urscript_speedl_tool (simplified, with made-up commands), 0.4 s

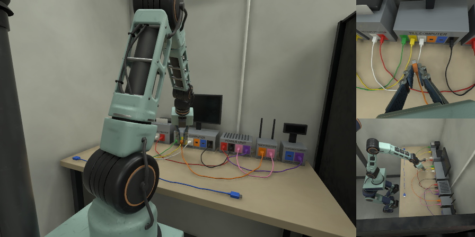R 22 271 844, 1 87 49, 100 0 -3, 15. Base. Camera 363, 0 19 98, 100 -2 0

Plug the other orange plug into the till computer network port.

speedl(in_tool([0.061, 0.120, 0.099, -0.38, 0.00, 0.64]), a=5)
rq_move(255)
set_base([0.000, 0.000, 0.000])
